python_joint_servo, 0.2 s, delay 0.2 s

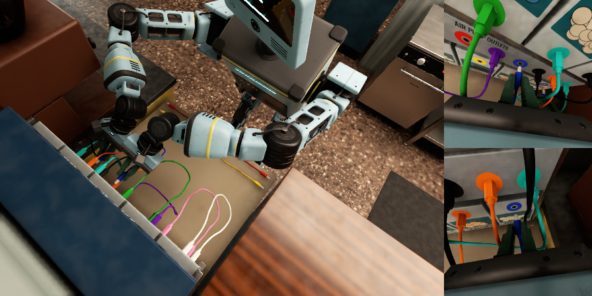R joints 137 42 -113 100 -126 63 -111, 676 -257 123, 71 -14 -69, -3 -98 17, 14. L joints 135 -3 -101 67 -115 58 -89, 684 -117 195, 72 -23 -65, 0 -94 33, 14. Torso joints 372. Base. Camera 734 234 899, -39 -23 -89, -61 79 7
right.servo_j([2.390, 0.728, -1.976, 1.741, -2.201, 1.107, -1.943])
right.gripper.move(0.014)
left.servo_j([2.353, -0.055, -1.761, 1.164, -2.002, 1.006, -1.555])
left.gripper.move(0.014)
torso.move(0.372)
base.move(0.000, 0.000, 0.000)

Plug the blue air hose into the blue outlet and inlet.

right.servo_j([2.397, 0.725, -1.985, 1.735, -2.197, 1.098, -1.942])
right.gripper.move(0.000)
left.servo_j([2.352, -0.058, -1.762, 1.158, -2.002, 1.005, -1.556])
left.gripper.move(0.000)
torso.move(0.371)
